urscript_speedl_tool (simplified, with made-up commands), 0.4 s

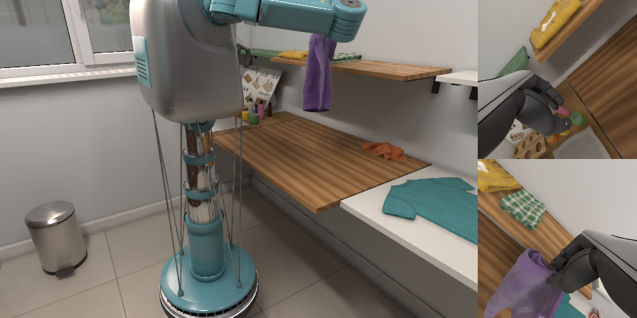R 305 47 1180, 8 100 5, 86 -9 50, 3, tips 10 29 124, 21 46 124, 4 49 126. L 15 195 1589, 0 100 0, -87 0 -50, 29, tips 15 -25 124, 21 -69 125, 4 -69 125. Base. Camera 1328, -1 41 91, 100 2 0

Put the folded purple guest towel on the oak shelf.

right: speedl(in_tool([0.000, 0.001, 0.000, 0.00, 0.00, 0.00]), a=5)
right: rq_move(255)
right: set_thumb([0.000, 0.000, 0.000])
right: set_index([0.000, 0.000, 0.000])
right: set_middle([0.000, 0.000, 0.000])
left: speedl(in_tool([0.000, 0.000, 0.000, 0.00, 0.00, 0.00]), a=5)
left: rq_move(178)
left: set_thumb([0.000, 0.000, 0.000])
left: set_index([0.000, 0.000, 0.000])
left: set_middle([0.000, 0.000, 0.000])
set_base([0.000, 0.000, 0.000])
